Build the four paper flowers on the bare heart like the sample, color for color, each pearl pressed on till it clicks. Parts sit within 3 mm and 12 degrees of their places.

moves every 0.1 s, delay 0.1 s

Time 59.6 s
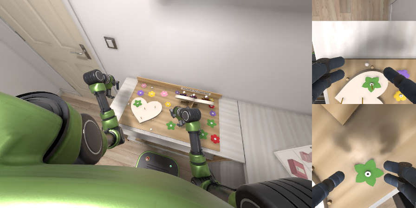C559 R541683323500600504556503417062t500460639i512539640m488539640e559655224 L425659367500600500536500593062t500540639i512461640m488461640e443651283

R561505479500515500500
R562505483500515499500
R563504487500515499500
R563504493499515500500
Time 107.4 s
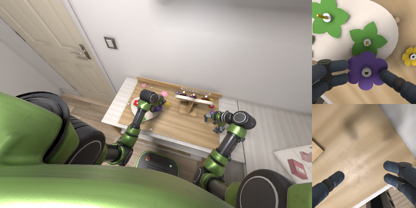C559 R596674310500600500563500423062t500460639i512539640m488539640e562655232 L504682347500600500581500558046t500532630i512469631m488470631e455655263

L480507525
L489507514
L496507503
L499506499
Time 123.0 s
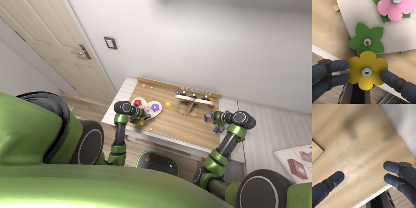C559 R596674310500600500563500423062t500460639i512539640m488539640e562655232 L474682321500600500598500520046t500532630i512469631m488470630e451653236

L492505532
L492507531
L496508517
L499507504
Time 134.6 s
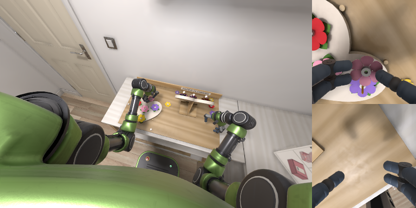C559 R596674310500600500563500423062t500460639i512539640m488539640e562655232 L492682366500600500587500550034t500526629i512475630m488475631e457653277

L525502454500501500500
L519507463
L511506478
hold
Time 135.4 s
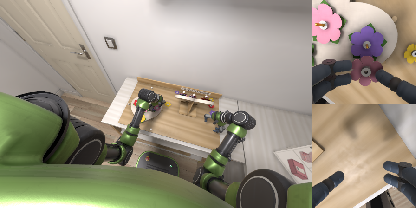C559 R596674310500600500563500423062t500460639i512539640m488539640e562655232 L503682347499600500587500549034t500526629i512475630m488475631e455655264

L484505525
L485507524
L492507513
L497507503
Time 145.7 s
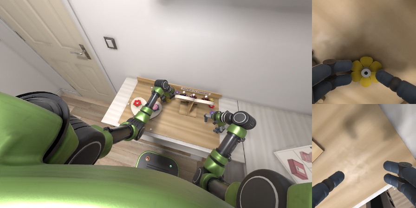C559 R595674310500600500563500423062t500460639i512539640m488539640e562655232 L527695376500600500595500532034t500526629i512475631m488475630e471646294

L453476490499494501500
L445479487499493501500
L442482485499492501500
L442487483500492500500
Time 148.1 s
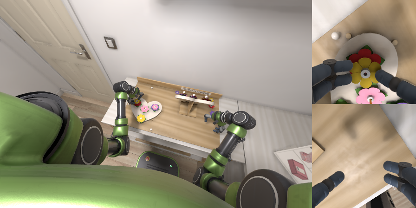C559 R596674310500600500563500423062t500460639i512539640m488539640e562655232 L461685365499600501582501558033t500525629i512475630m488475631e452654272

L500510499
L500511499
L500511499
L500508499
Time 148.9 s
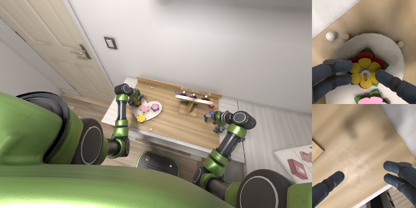C559 R596674310500600500563500423062t500460639i512539640m488539640e562655232 L461691366499600501582501558033t500525629i512476630m488475631e452654271

R509505506500501500500t500502500i500499500m500499500 L500498499t500499500m500501499
R520511514t500505500i500497500m500497500 L500497499t500501500m500501500
R535518522500502499500t500502498i500499500m500499500 L500495500t500502500i500498500m500498500
R543523527500502499500t500502500i500498500m500498500 L500492500t500503500i500497500m500497500
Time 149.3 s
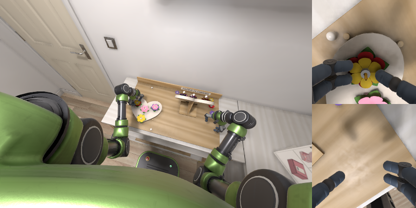C559 R600676313500600500563500422058t500463639i512537640m488538640e565655236 L461690366499600501582501558033t500526629i512476630m488476631e452654271

R545524532500502499500t500504499i500497499m500497499 L500483500t500504500i500495500m500495500
R542523539500502499500m500496499 L498474497t500509504i500491504m500491504
R533518547501502500500 L489472489500498500500m500492504
R524514553501501500500t500498496i500500496m500500496 L477477479500497500500
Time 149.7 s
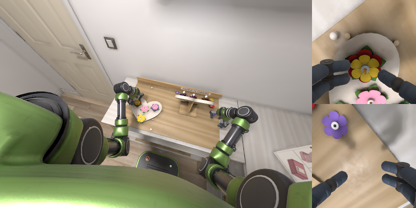C559 R615685325501600499561499421052t500466638i512535639m488535639e575652248 L461684365499600501582500558047t500532631i512469633m488469633e451654272

R514511549t500497500i500502500m500502500 L465485470499495499500
R507510541t500501499i500500499m500500499 L458489464499495499500
R502507524501500500500t500499500i500501500m500501500 L455491461499494500500
R500503511t500502499i500498499m500498499 L454491460500495500500
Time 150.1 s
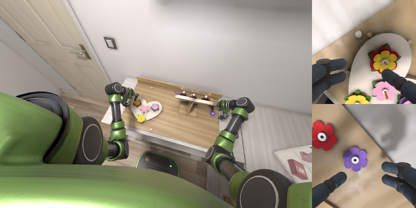C559 R620689340500600499560499420054t500465636i512536638m488535638e581648257 L451679357500600501579500562053t500536633i512466634m488465635e450655266

Rt500503498i500497499m500498499 L454491461500494500500
L455491462499495500500
Rt500498499i500501498m500501498 L461492466499495500500
Rt500498500i500501500m500501500 L468494473499496500500
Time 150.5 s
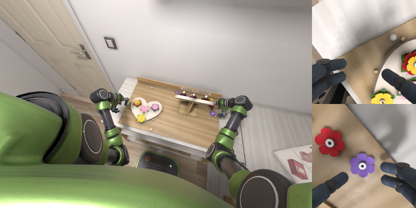C559 R620690343500600500560500420049t500468634i512533637m488533637e582647260 L435676343500600501574499567053t500536633i512466634m488465635e452655258

Rt500496500i500503500m500503500 L480497483
Ri500501499m500501499
Rt500499499m500500498 L498499497
hold
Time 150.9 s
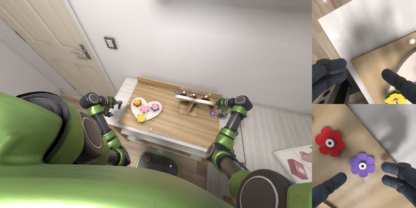C559 R620690343500600500560500420054t500464634i512535636m488535636e582647260 L426674336501600500572499569053t500536633i512466634m488465635e453655256

hold
R499512499500501500500
R499523500500502500500
R499525500
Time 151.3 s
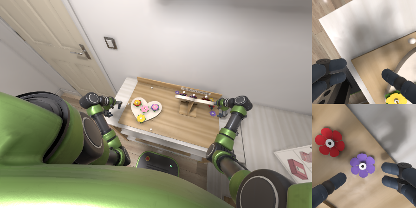C559 R620692343500600500560500420053t500464633i512535635m488535635e581647259 L426674336500600500572500569053t500536633i512466634m488465635e453655256

R500517500
R500508499
hold
hold
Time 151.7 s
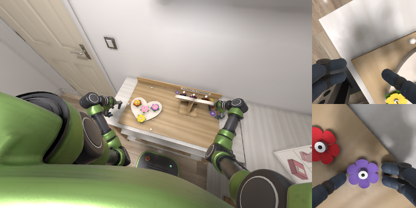C559 R620698344500600500559500419053t500464633i512535635m488535635e581647259 L426674336500600500572500569053t500536633i512466634m488465635e453655256

hold
R499500499t500505496i500496496m500495496
R499501499
Rt500504497i500496497m500496497
Rt500503499i500497499m500497499
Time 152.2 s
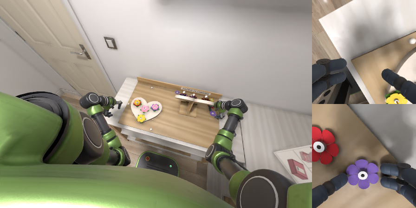C559 R620699343500600500559500419045t500469630i512531631m488530631e581647259 L426674336500600500572500569053t500536633i512466634m488465635e453655256

R500500499t500505500i500494500m500495500
Rt500505500m500495500
R500498499t500505500i500495500m500495500
R500495500t500505500i500500499m500495500
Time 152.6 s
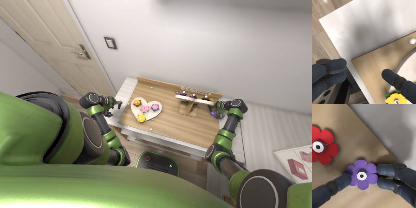C559 R620699343500600500559500419035t500474630i512526631m488526631e581647259 L426674336500600500572500569053t500536633i512466634m488465635e453655256

R500491500t500501499i500499499m500499499
R499488498t500502499i500498499m500499499
R495485489501499500500
R488484477502498501500t500502499
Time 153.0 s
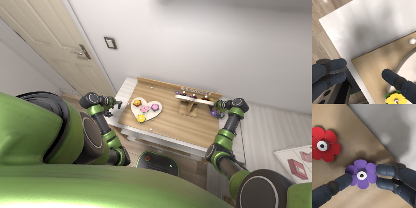C559 R620695343500600500559500419034t500474630i512525630m488525631e580647258 L426674336500600500572500569053t500536633i512466634m488465635e453655256

R478486463503496501500
R469488455504495502500
R461491452504494502500
R455492455504494502500
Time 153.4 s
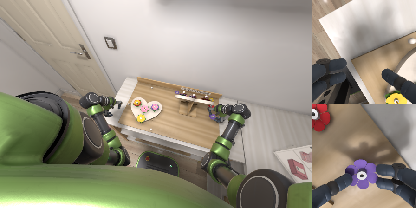C559 R612691331498600504563504422034t500474630i512525630m488525631e575651249 L426674336500600500572500569053t500536633i512466634m488465635e453655256

R449493462503494501500
R444494470502494500500
R440494479501494500500
R438495486500495500500
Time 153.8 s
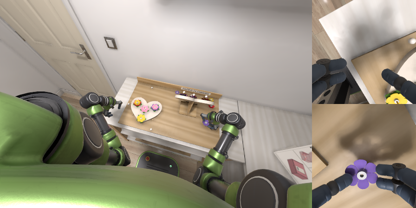C559 R594689318498600508568507427034t500474629i512525630m488525631e562655233 L427674336500600500572500569053t500536633i512466634m488465635e453655257

R437495492500495500500
R436495497500495499500
R436495501500495499500
R436495504499495499500
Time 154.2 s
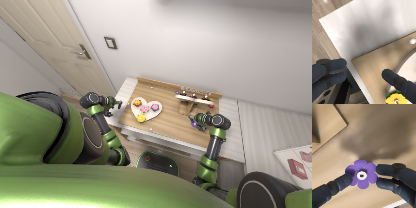C559 R572687316499600508573506432034t500474629i512525630m488525631e557655222 L427674336500600500572500569053t500536633i512466634m488465635e453655257

R437495507499495500500
R437495509499495500500
R437495510499494500500
R437495512499494500500
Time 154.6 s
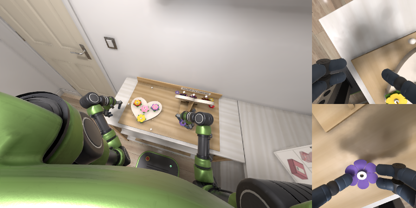C559 R549686319500600506577504436034t500474629i512525630m488525631e558655221 L427674336500600500572500569053t500536633i512466634m488465635e453655257

R437495513499494500500
R437495515499494500500
R438495516499494500500
R439495518499493501500
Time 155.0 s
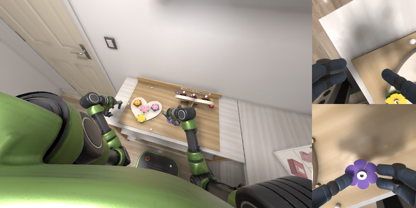C559 R527684323501600504582502442034t500474629i512525630m488525631e558655229 L427674336500600500572500569053t500536633i512466634m488465635e453655257

R440495519499493501500
R440495521499493501500
R440495522499494501500
R441495523499494500500
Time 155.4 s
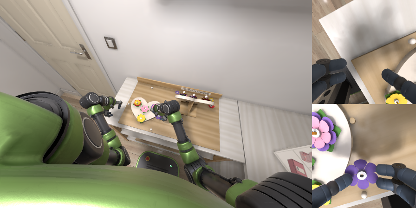C559 R505683331500600503586501449034t500474629i512525630m488525631e553654242 L427674336500600500572500569053t500536633i512466634m488465635e453655256

R441496524499494500500
R443496524499494501500
R450499521499495501500
R461500517499496501500
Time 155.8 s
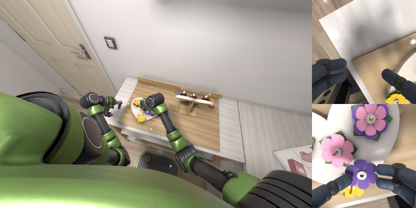C559 R484682339501600501590500455034t500474629i512525630m488525631e542649257 L427674336500600500572500569053t500536633i512466634m488465635e453655256

R477501510
R490500504
hold
hold
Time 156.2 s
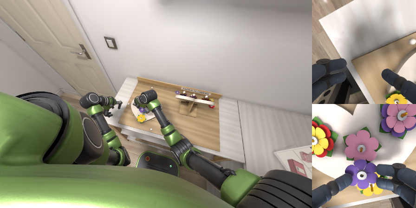C559 R476682343500600500591500458034t500474629i512525630m488525631e536645264 L427674336500600500572500569053t500536633i512466634m488465635e454655256

hold
hold
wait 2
R502499498
hold
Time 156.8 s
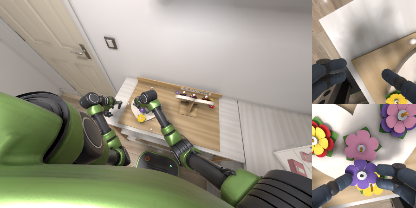C559 R476682343500600500591500458034t500474629i512525630m488525631e536645264 L427674336500600500572500569053t500536633i512466634m488465635e453655256

hold
hold
hold
R507502514
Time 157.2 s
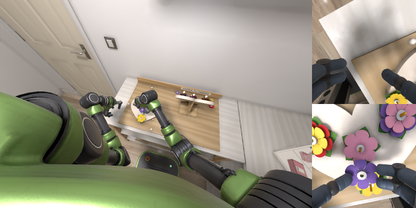C559 R476682343500600500591500458034t500474629i512525630m488525631e537645264 L427674336500600500572500569053t500536633i512466634m488465635e453655256

R513505526
R513506525
R507506513
R502506503
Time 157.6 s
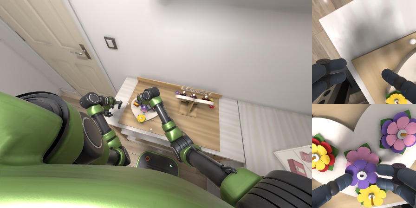C559 R480684350500600499591500458034t500474629i512525630m488525631e537643268 L427674336500600500572500569053t500536633i512466634m488465635e453655256

R500506499
R500508498
R500509498
R501511499
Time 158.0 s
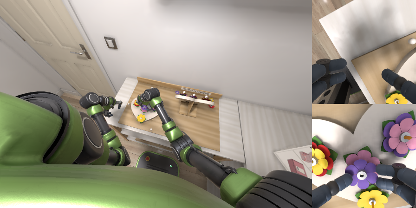C559 R480687350500600500591500458034t500474629i512525630m488525631e537643268 L427674336500600500572500569053t500536633i512466634m488465635e453655256

R501511499
R501508499
hold
hold
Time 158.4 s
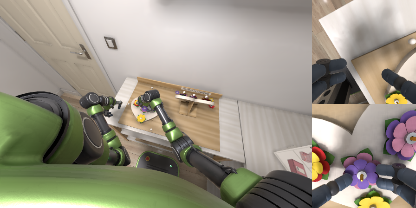C559 R480690350500600500591500458034t500474629i512525630m488525631e537643267 L427674336500600500572500569053t500536633i512466634m488465635e453655256

hold
R500498499i500499500
R500497499t500501500
R500495499t500499500i500501500m500501500
R500492499t500497500i500502500m500502500
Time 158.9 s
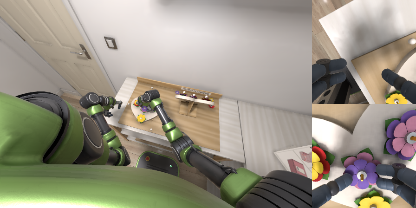C559 R480690350500600500591500458034t500474630i512525631m488525631e537643268 L427674336500600500572500569053t500536633i512466634m488465635e453655256

R500482500t500496500i500504500m500504500
R502473501t500493500i500506501m500506500
R512471510t500492504i500508504m500508504
R525475521500500499500
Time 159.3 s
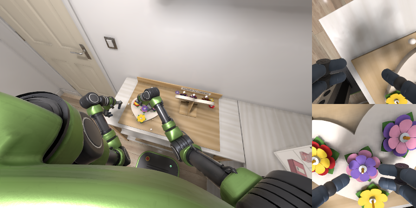C559 R481683352500600500591500458047t500467631i512531632m488531632e537643269 L427674336500600500572500569053t500536633i512466634m488465635e453655256

R538482532
R546486538500501498500
R550488540
R551488539501501498500
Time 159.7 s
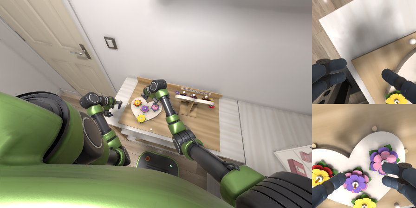C559 R495677364501600500590499457054t500464633i512535635m488535635e540638277 L427674336500600500572500569053t500536633i512466634m488465635e453655256

R552489537
R553489536502501498500
R555489533
R557489530502501498500
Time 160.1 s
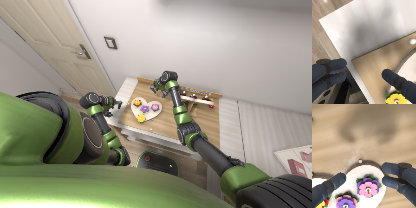C559 R511674376503600501590497456054t500464633i512535635m488535635e544635284 L427674336500600500572500569053t500536633i512466634m488465635e453655256

R559489525
R561490521502502498500
R563491514502503499500
R564491509502504499500
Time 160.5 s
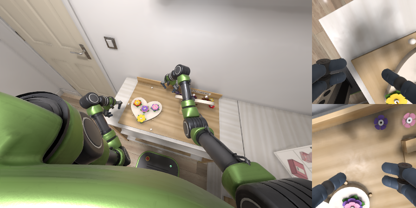C559 R535670386505600503589497454054t500464633i512535635m488535635e554630291 L427674336500600500572500569053t500536633i512466634m488465635e453655256

R565493502501504500500
R566495497501504500500
R566497491501505501500
R565499486501505501500
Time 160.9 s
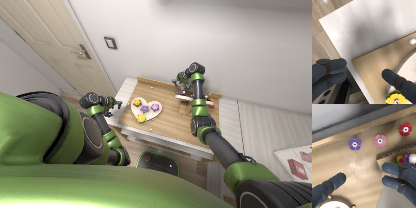C559 R558668386505600504586498450054t500464633i512535635m488535635e564630290 L427674336500600500572500569053t500536633i512466634m488465635e453655256

R564501482500506501500
R563503480500506501500
R562506478499507501500
R561509477499507501500
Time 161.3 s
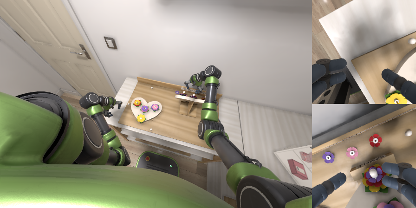C559 R577669381503600504583499444054t500464633i512535635m488535635e571633287 L426674336500600500572500569053t500536633i512466634m488465635e453655256

R560512476499507502500
R559515475499507502500
R558517474499507501500
R556521474499507501500
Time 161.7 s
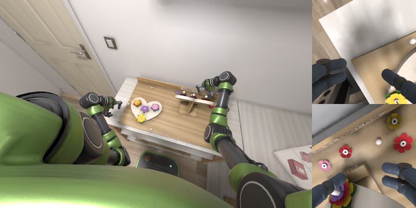C559 R601675372501600503577501437054t500464633i512535635m488535635e581635281 L426674336500600500572500569053t500536633i512466634m488465635e453655256

R554526474498507501500
R550530476498506501500
R539532481499505500500
R527530486499503500500
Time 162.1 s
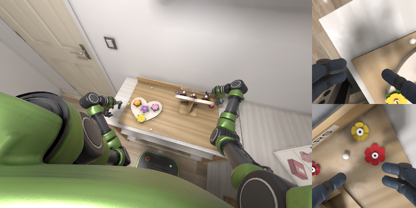C559 R619685364500600501572501431054t500464633i512535635m488535635e588636277 L426674336500600500572500569053t500536633i512466634m488465635e453655256

R514521492
hold
hold
hold
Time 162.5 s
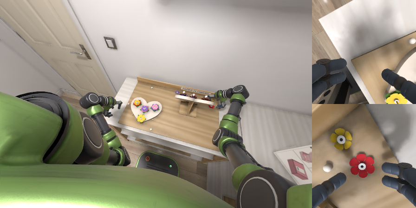C559 R623690362500600500571500430054t500464633i512535635m488535635e589635276 L426674336500600500572500569053t500536633i512466634m488465635e453655256

hold
hold
R499499499
R498499499
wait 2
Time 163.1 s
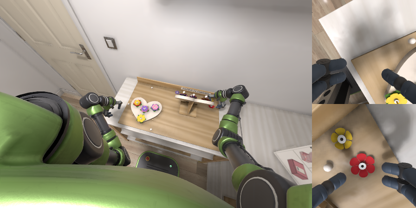C559 R622690362500600500571500430054t500464633i512535635m488535635e589636276 L426674336500600500572500569053t500536633i512466634m488465635e453655256

hold
R500511500
R500523500
R499525500500499500500
R499517499
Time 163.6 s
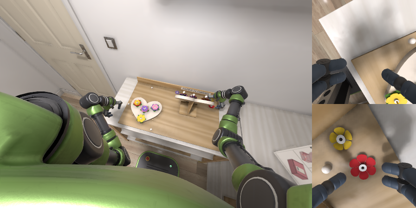C559 R622695362500600500571500430054t500464633i512535635m488535635e589635276 L426674336500600500572500569053t500536633i512466634m488465635e453655256

R500507499
R500502499
R500500499
hold
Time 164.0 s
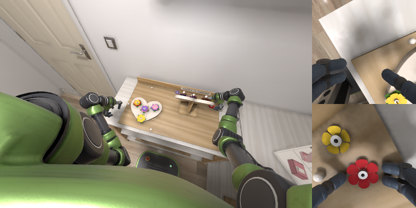C559 R622698362500600500572500431054t500464633i512535635m488535635e589635276 L426674336500600500572500569053t500536633i512466634m488465635e453655256

hold
R499500499t500505496i500495496m500495496
hold
R499500499t500504497
R500500499t500503499i500497499m500497499
Rt500505500i500495500m500494500
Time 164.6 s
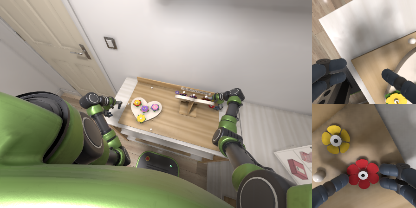C559 R622699362500600500572500431045t500469630i512530631m488530631e589635276 L426674336500600500572500569053t500536633i512466634m488465635e453655256

R500499499t500505500i500495500
R500497499t500505500i500495500m500495500
R500495499t500505500i500495500m500495500
R500491499t500501500i500498500m500499500
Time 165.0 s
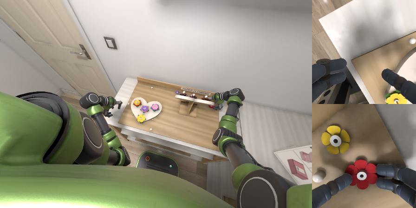C559 R622698362500600500572500431034t500474630i512525631m488525631e589635276 L426674336500600500572500569053t500536633i512466634m488465635e453655256

R499487497t500503498i500499499m500498499
R499484488502500502500
R498483475503499504500
R495485458505498506500i500498499
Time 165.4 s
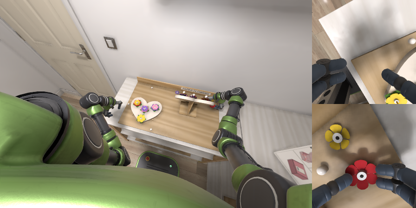C559 R622693358498600502572503431034t500474629i512525631m488525631e588638273 L426674336500600500572500569053t500536633i512466634m488465635e453655256

R491488445507496507500t500502499
R482492439507495507500
R475495439507495507500
R464497445506495505500
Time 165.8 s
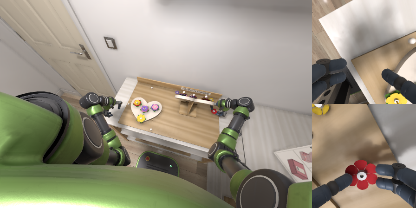C559 R618690342491599509574513435034t500474629i512525631m488525631e584646260 L426674336500600500572500569053t500536633i512466634m488465635e453655256

R456498452504495504500
R447498460503495501500
R442497467502495500500
R438497474501495499500
